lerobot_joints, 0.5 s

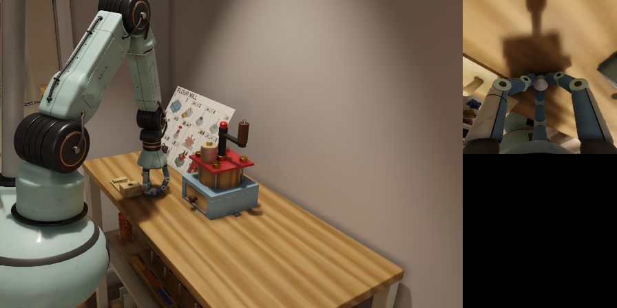R joints -33 31 125 -12 18 126, 313 218 17, 0 0 -100, 14 -99 0, 18, tips 0 -15 146, 16 9 146, -15 9 146. Torso joints 283. Base. Camera -203 -941 641, 54 76 -36, 82 -57 5
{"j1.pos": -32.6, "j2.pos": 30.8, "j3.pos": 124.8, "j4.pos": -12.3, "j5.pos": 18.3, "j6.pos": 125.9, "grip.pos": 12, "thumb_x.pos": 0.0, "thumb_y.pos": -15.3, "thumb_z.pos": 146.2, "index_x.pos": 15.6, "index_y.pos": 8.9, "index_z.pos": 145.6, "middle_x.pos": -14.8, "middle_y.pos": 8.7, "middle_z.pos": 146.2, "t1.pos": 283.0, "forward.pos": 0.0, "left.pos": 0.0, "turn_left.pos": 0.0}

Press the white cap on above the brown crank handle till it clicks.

{"j1.pos": -33.7, "j2.pos": 16.8, "j3.pos": 124.2, "j4.pos": -7.3, "j5.pos": 32.7, "j6.pos": 121.4, "grip.pos": 2, "thumb_x.pos": 0.0, "thumb_y.pos": -5.1, "thumb_z.pos": 141.6, "index_x.pos": 2.6, "index_y.pos": 2.3, "index_z.pos": 139.4, "middle_x.pos": -1.0, "middle_y.pos": 0.3, "middle_z.pos": 139.0, "t1.pos": 283.1, "forward.pos": -0.1, "left.pos": 0.1, "turn_left.pos": 0.0}
